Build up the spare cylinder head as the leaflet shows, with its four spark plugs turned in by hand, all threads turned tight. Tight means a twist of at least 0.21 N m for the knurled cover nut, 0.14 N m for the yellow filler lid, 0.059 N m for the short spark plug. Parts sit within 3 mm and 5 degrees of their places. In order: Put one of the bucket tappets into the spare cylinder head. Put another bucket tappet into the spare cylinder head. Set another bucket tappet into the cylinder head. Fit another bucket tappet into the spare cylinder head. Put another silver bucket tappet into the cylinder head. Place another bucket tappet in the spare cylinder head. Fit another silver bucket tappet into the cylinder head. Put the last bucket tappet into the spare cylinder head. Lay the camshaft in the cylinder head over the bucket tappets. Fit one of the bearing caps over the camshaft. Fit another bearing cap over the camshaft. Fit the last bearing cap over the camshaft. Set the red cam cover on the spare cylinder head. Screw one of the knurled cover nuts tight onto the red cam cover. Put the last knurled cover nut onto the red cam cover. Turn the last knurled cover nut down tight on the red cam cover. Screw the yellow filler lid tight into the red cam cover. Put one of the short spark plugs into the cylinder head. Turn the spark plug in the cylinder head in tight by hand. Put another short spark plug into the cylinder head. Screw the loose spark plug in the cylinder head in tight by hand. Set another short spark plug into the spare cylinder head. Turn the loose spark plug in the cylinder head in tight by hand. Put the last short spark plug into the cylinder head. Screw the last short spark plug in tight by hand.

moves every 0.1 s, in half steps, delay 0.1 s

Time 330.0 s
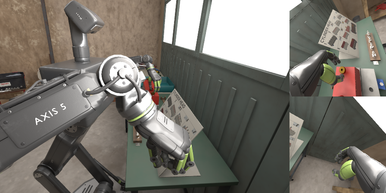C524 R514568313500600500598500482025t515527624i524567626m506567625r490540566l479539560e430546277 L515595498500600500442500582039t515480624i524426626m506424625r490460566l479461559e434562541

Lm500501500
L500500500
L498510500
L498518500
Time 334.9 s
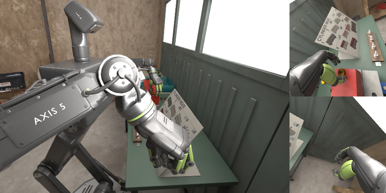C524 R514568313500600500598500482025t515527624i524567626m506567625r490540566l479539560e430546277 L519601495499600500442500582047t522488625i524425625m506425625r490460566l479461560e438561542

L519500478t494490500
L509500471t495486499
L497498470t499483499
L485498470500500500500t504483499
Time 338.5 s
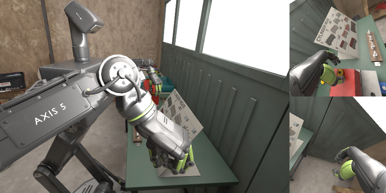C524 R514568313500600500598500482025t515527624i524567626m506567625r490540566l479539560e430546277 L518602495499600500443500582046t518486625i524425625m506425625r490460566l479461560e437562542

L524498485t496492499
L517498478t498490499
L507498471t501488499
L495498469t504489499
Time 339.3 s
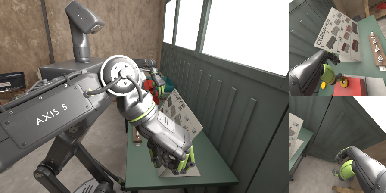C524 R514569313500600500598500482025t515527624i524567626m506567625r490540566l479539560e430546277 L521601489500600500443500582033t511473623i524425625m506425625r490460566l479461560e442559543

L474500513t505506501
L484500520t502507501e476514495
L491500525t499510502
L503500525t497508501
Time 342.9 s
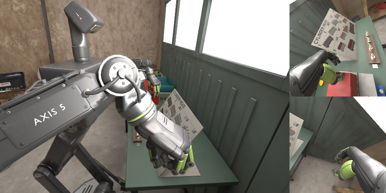C524 R514568313500600500598500482025t515527624i524567626m506567625r490540566l479539560e430546277 L514602491500600500443500582036t518476624i524425625m506425625r490460566l479461560e434563541

Lt497502500
L500498500
hold
Lt499495500i500505500m500504500
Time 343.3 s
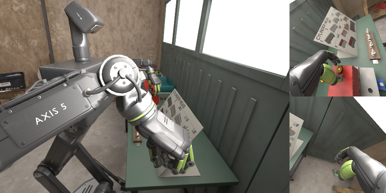C524 R514568313500600500598500482025t515527624i524567626m506567625r490540566l479539560e430546277 L515602498500600500443500582040t516480624i524425625m506425625r490460566l479461560e433563541

hold
L498500500i500505500m500505500
Lt500496500i500505500m500504500
L500500498t500496500i500505500m500504500
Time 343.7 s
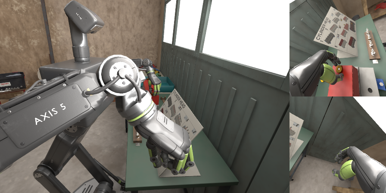C524 R514568313500600500598500482025t515527624i524567626m506567625r490540566l479539560e430546277 L515602498500600500443500582031t515476624i524430625m506429625r490460566l479461560e433563541

Lt500496500i500505500m500504500
Lt500496500i500505500m500504500
Lt500501500i500505500m500504500
Li500505500m500504500
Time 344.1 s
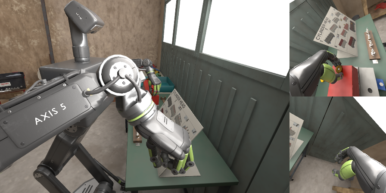C524 R514568313500600500598500482025t515527624i524567626m506567625r490540566l479539560e430546277 L515602497500600500442500582024t515473625i524435625m506434625r490460566l479461560e433563541

Lt500499500i500501500m500499500
Lt501485496i499506498m500504498r500500499l500500499
Lt503473492i498511496m499509496r500500497l500500497
Lt504466487i497516494m499514494
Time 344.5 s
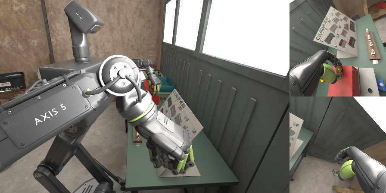C524 R514568313500600500598500482025t515527624i524567626m506567625r490540566l479539560e430546277 L515602497500600500443500582020t515472624i524438626m506436625r490460566l479461559e434563541

Lt503468487r500500497
Lt503468487i497517494m500515494r500500497l501499497
hold
Lr500500497
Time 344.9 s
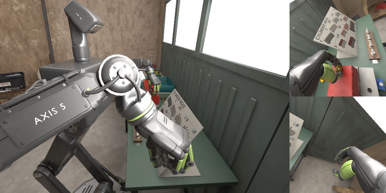C524 R514568313500600500598500482025t515527624i524567626m506567625r490540566l479539560e430546277 L515602497500600500443500582018t516470624i523438626m506437625r490460562l479460556e433563541

Lr500500497l500500498
L500498500500504500500
L500498500500520500500r500499497l500500498
L500498498502536500500
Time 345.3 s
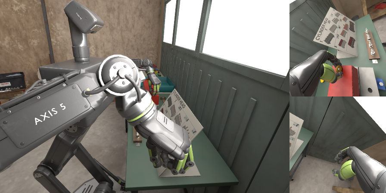C524 R514568313500600500598500482025t515527624i524567626m506567625r490540566l479539560e430546277 L515602497500600500445500583018t516471624i523438626m507437625r490460559l479460553e434563541

L500498498502544500500
L500498498500546500500t502468487r499499499l500499499e540494504
L500498498500546500500
L500498498500546500500
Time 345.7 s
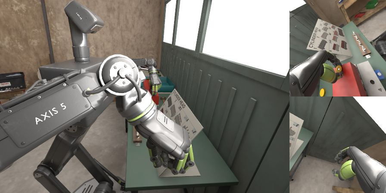C524 R514568313500600500598500482025t515527624i524567626m506567625r490540566l479539560e430546277 L515602498500600500475500597018t517471624i523438626m507438625r490459557l479460552e441561542

L500498498500546502500m499513494r500499499l500499499
L500498498500546502500
L500498496500546500500t498468486r500499499
L500498496500546500500
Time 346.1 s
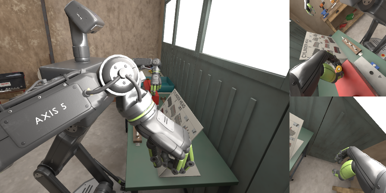C524 R514568313500600500598500482025t515527624i524567626m506567625r490540566l479539560e430546277 L515602498500600500509500600017t519471625i523438626m506439624r490458556l478458551e450558543

L498498496500548500500
L498498496502546500500t494468487i498517493m500511495r500499500
L498498496502534500500
L498498496500522500500
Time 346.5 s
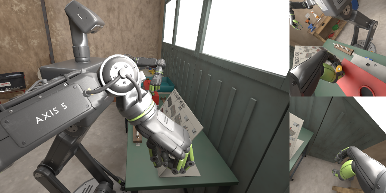C524 R514568313500600500598500482025t515527624i524567626m506567625r490540566l479539560e430546277 L515602498500600500541500591017t522471624i523438626m506440624r490457556l478458551e459554542

L498498498500496500500t490468486m500510495
hold
hold
Lt489468486
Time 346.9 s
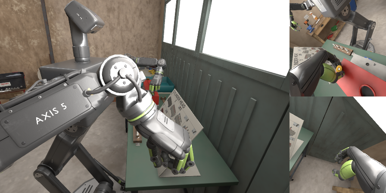C524 R514568313500600500598500482025t515527624i524567626m506567625r490540566l479539560e430546277 L515602498499600500541500591017t521471624i523438626m506440624r490457556l478458551e460553542

hold
Lt493473490i499514495m500508496
Lt495490498i500505499m500503499
Lt500501500i500499500m500499500
Lt500503500i499497500m500497500
Lt500504500i499495500m500495500
L498498500t496507499i500491499m500490500r500500503l500501501
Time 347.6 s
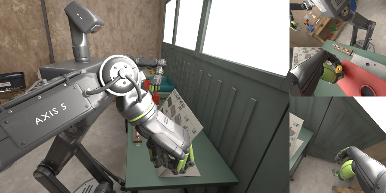C524 R514568313500600500598500482025t515527624i524567626m506567625r490540566l479539560e430546277 L515602497499600500541500591023t522474625i523436626m506438624r490457556l478458551e460553542

Lt493506500r500502506l501502505
Lt494503500i501496500m500494501r500502504l500502504
Lt496500500r500502506
Lt499498500l501502503
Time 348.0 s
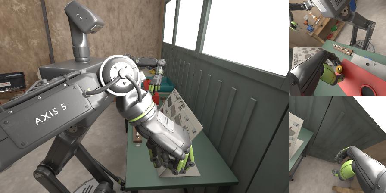C524 R514568313500600500598500482025t515527624i524567626m506567625r490540566l479539560e430546277 L515602497499600500541500591037t516480625i524428625m506428625r490459561l478460555e460553542

L498498500500496500500r500501505
L498498500500466500500t500499500r500500502l501501503
L498498500500430498500r500500502
L498498502500412498500
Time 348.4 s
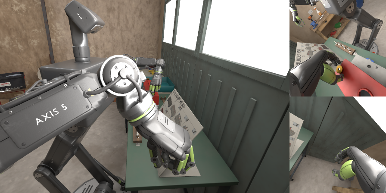C524 R515569313500600500598500482025t515527624i524567626m506567625r490540566l479539560e430546277 L515602497499600501524499597035t516478625i524428626m506428625r490460565l479462558e457554542

L496498502500410500500l500499501e418530499
L496498500500410500500
L500498498500412498500l500499501
L500498500498444498500
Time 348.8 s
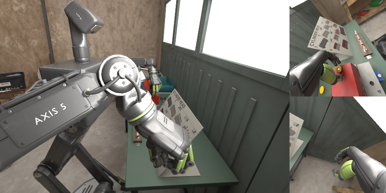C524 R514568313500600500598500482025t515527624i524567626m506567625r490540566l479539560e430546277 L515602498499600501458499591035t516478625i524428626m506428625r490459566l479461559e440560542

L498498500498480498500
L500498500
hold
hold
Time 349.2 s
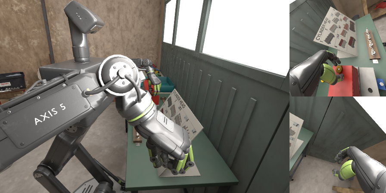C524 R514568313500600500598500482025t515527624i524567626m506567625r490540566l479539560e430546277 L515602497500600500443500582035t516478625i524428626m506428625r490460566l479461559e433561541

hold
Lt499495500i500506500m500505500
hold
L500500498t500495500i500506500m500505500
Lt500495500i500506500m500505500
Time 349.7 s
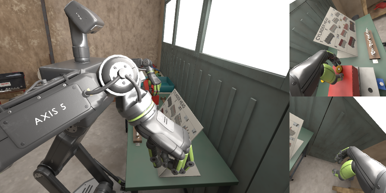C524 R514568313500600500598500482025t515527624i524567626m506567625r490540566l479539560e430546277 L515602497500600500443500582028t515475625i524432626m506432625r490460566l479461559e433561541

Lt500500499i500506500m500505500
Lt500500499i500506500m500505500
Li500502500m500505500
Lt501488498i499506498m500504498r500500499
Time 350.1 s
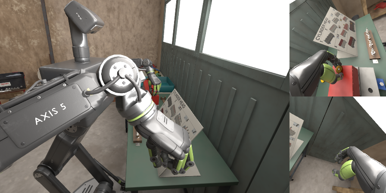C524 R514568313500600500598500482025t515527624i524567626m506567625r490540566l479539560e430546277 L515602497500600500443500582023t515474624i524437626m506436626r490460566l479461559e433561541

Lt502475493i498511495m500508495r500500497l500500498
Lt503469490i497514495m500511494l501500497
Lr500500497
L500498500t503470488i497516494m499513494r500500497l501499497
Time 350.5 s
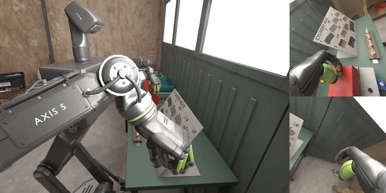C524 R514568313500600500598500482025t515527624i524567626m506567625r490540566l479539560e430546277 L515603497500600500443500582019t516472624i524439625m506438625r490460564l479461558e433561541

Lt503469487m499514493r500500497
Li498517493r500500497l500500498
Lt502470488r500500497l500500498
hold
Lm500514494r500499497l500499498
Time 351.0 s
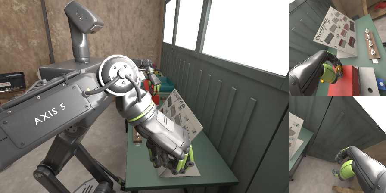C524 R514568313500600500598500482025t515527624i524567626m506567625r490540566l479539560e430546277 L515603497500600500443500582017t516471624i525439625m506438625r490460560l479460554e433561541

L500498500500512500500e508506501
L500498498500528500500
L500498498500534500500t501470488r499499498l500499499
L500498498500534500500
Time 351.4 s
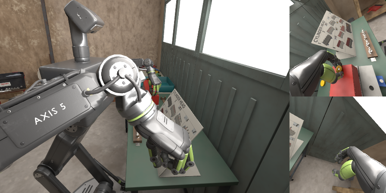C524 R514568313500600500598500482025t515527624i524567626m506567625r490540566l479539560e430546277 L515602497500600500454500589017t519471624i525439625m506439625r490459557l479459552e435561542

L498498498500528500500
L498498498500518500500t496469487m500511494r500499499
L498498498500512500500
L500498498500512500500t494470488l500500499
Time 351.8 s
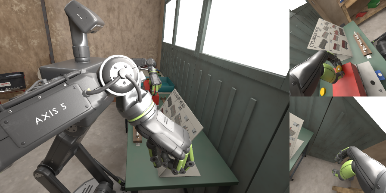C524 R514568313500600500598500482025t515527624i524567626m506567625r490540566l479539560e430546277 L515602498501600500470500595017t520471624i526439625m506439624r490458556l478459551e440560542

L500498498500512500500
L498498498500514500500
L498498498500522500500
L498498496500530502500
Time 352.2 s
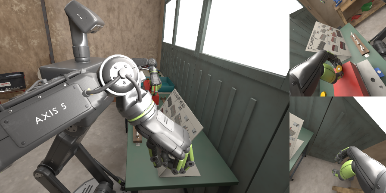C524 R514568313500600500598500482025t515527624i524567626m506567625r490540566l479539560e430546277 L515603498501600500479500598017t517471624i526439625m506439624r490457556l478458551e442559543

L498498496500534500500
L496498496500534500500
L496498496500528500500t496470488i495518493m500509496
L494498495502520500500
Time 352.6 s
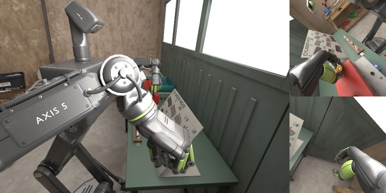C524 R514568313500600500598500482025t515527624i524567626m506567625r490540566l479539560e430546277 L516603498500600500500500600016t519471624i526438626m506441623r490457556l478459550e448557543

L494498497502514500500t493470488m500507497
L494498497500514500500
L498498498500496500500
hold
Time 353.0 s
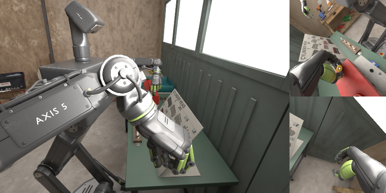C524 R514568313500600500598500482025t515527624i524567626m506567625r490540566l479539560e430546277 L516603498500600500511500599016t519471624i524438626m505442624r490457556l478459550e451556543

Lt492470488
hold
L498498498
Lt495484495i498510497m501504498
Lt501500500i500501500m500501500
Lt500502500i500498500m500498500
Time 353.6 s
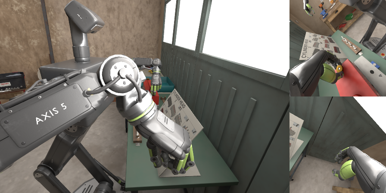C524 R514568313500600500598500482025t515527624i524567626m506567625r490540566l479539560e430546277 L516603498500600500506500600017t519472624i525437626m505441624r490457556l478459550e450556543

Lt500504500i500496500m500495500
Lt497509499i500489499m500487500r500501502l500501501
Lt496522499i499478499m501473500r500502506l501502505
L498498500t496520500i499479500m501476501r500501505l501501504
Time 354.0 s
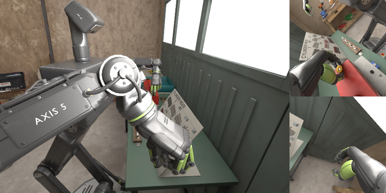C524 R514568313500600500598500482025t515527624i524567626m506567625r490540566l479539560e430546277 L516603497500600500507500600032t518478624i525430625m505433624r490458556l478459551e450556543

Lt498513500i499486500r500501503l501502504
Lt499503500m501495501r500500502l500501504
Lr500500502
Lr500500502l500499503
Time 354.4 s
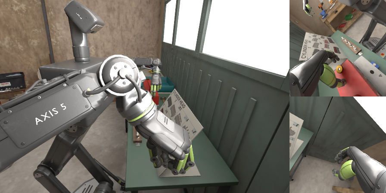C524 R514568313500600500598500482025t515527624i524567626m506567625r490540566l479539560e430546277 L516602497500600500507500600067t515495624i524412625m506412625r490459561l478461556e450556543

Lr500500502l501500502
L504484502500498498500r500500502
L515460506500496498500r500500502
L539456512498490498500r500500502
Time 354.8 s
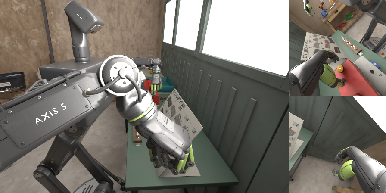C524 R514568313500600500598500482025t515527624i524567626m506567625r490540566l479539560e430546277 L516600498501600501506499600067t515494624i524412625m506412625r490459564l479461559e450556543

L570474520498484496500
L592490526501480494500
L597498529501478494500
L595500531501476494500
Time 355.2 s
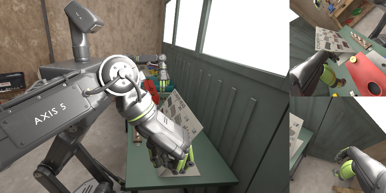C524 R514568313500600500598500482025t515527624i524567626m506567625r490540566l479539560e430546277 L533595503504600500494500600067t515494624i524412625m506412625r490459566l479461559e459553542

L595502531501476494500
L589516528503476492500
L580540525503476492500
L568564522503474492500
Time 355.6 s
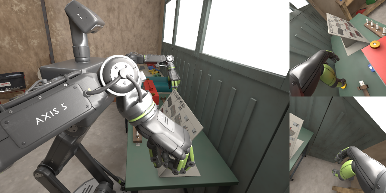C524 R514568313500600500598500482025t515527624i524567626m506567625r490540566l479539560e430546277 L551597509507600502478500598067t515494624i524412625m506412625r490459566l479461559e472549539

L556580518503476492500
Re500500502 L547586515503478492500e532504487
L543590513503476492500
L543588513503476492500
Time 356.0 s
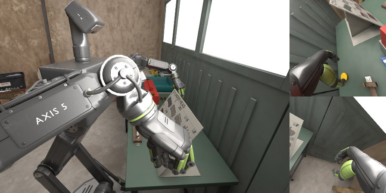C524 R514569313500600500598500482025t515527624i524567626m506567625r490540566l479539560e430546277 L565614513511599505461500592067t515494624i524412625m506412625r490459566l479461559e480550536

L541588513503478494500
L537574510503482494500
L525554507502486496500
L511532505502492496500
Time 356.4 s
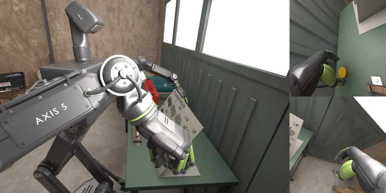C524 R515569313500600500598500482025t515527624i524567626m506567625r490540566l479539560e430546277 L575633516514599509445500584067t515494624i524412625m506412625r490459566l479461559e489555531

hold
L498500500
hold
hold
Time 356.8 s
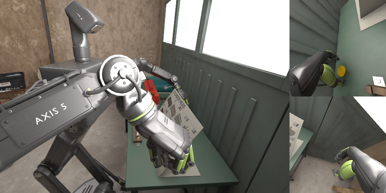C524 R514568313500600500598500482025t515527624i524567626m506567625r490540566l479539560e430546277 L576636517515598510443500582067t515494624i524412625m506412625r490459566l479461559e490557530

L508506501500498500500
L516516502
L516516502
L512512501500498500500
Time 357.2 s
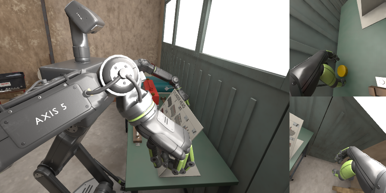C524 R514568313500600500598500482025t515527624i524567626m506567625r490540566l479539560e430546277 L579639517514598510443500582067t515494624i524412625m506412625r490459566l479461559e493559528

L504506502
L500500500500500500500
hold
hold
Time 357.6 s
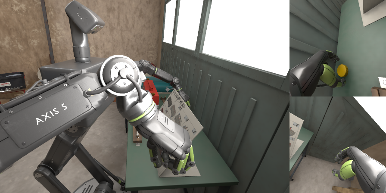C524 R514568313500600500598500482025t515527624i524567626m506567625r490540566l479539560e430546277 L580640517514599510442500582067t515494624i524412625m506412625r490459566l479461559e495560526

L498498500
hold
hold
L498496502
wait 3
L494502499t500494500i500505500m500505500
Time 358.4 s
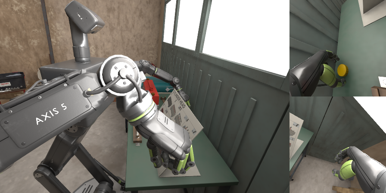C524 R514568313500600500598500482025t515527624i524567626m506567625r490540566l479539560e430546277 L580640518514599510442500582067t515494624i524412625m506412625r490459566l479461559e495560526

L490508501
L492514501t500494500i500505500m500505500e498514500
L496518500t500495500i500505500m500505500e500522496
L498512500t500495500i500505500m500505500
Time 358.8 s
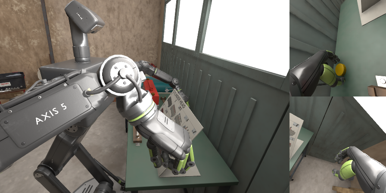C524 R514568313500600500598500482025t515527624i524567626m506567625r490540566l479539560e430546277 L579643518514599510442500582056t515488624i524417625m506417625r490459566l479461559e494562527

Li500505500m500505500
Lt500496500i500505500m500505500
L498496498t500497500i500505500m500505500
Lt500496500i500505500m500505500
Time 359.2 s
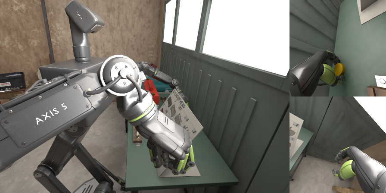C524 R514569313500600500598500482025t515527624i524567626m506567625r490540566l479539560e430546277 L579644518514599510442500582045t515483624i524423625m506424626r490459566l479461559e494564526

Li500505500m500505500
Lt499501500i500505500m500501500
L498494500i500505500
L496482500t500496500i500501500m500503499
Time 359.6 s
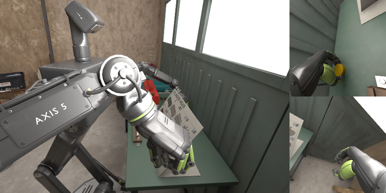C524 R514569313500600500598500482025t515527624i524567626m506567625r490540566l479539560e430546277 L579644518514598510442500582041t515484624i524429626m506426626r490459566l479461559e494563526

L492466499t501488499i500503499m500506498r500500498l500499498
L482460498t501487498r500500497l501500497
L475462493t501490499
L476458483500494500500t501490498i499504499r500500497l501499497
